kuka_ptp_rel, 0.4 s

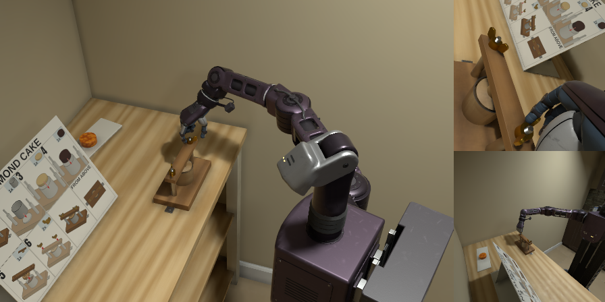R joints 89 47 -97 41 130 -69 -70, 603 -340 985, 0 0 -100, 57 82 0, 28, tips 12 11 105, 14 67 105, 6 36 62, -8 34 56, -18 33 50. Torso joints 683. Base. Camera -156 637 2042, 41 -62 -67, -84 -54 -1

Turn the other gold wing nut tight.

PTP_REL {A1 -0.78, A2 -5.40, A3 1.38, A4 -10.93, A5 0.86, A6 -7.13, A7 -8.58}
GRIP(19.9)
SET_thumb({thumb_x -0.1, thumb_y 6.8, thumb_z -1.0})
SET_index({index_x -0.7, index_y -5.5, index_z 0.1})
